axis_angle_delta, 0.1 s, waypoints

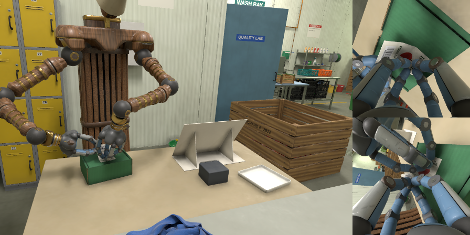R 576 -212 143, 8 94 -33, -44 -26 -86, 5, tips 0 -13 179, 15 -1 178, 0 12 178, -14 0 180. L 638 -178 114, -28 -21 -93, 10 96 -25, 12, tips 0 15 178, 16 0 179, 0 -17 179, -16 0 178. Base. Camera 1773 -440 682, -83 48 -29, 49 87 5

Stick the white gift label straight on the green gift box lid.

right position: 0.0 0.0 0.0; gripper: 1.1; thumb: 0.0 -0.3 -0.1; index: 0.3 0.1 -0.1; middle: 0.0 0.2 -0.1; ring: -0.5 -0.1 -0.1
left position: -0.1 0.0 -0.3; rotation: 0.76 -0.44 -0.47 0.2; gripper: 1.8; thumb: 0.0 0.6 0.2; index: 0.0 0.0 0.0; middle: 0.0 0.0 0.0; ring: -0.3 0.1 0.2
base: 0.0 0.0 0.0
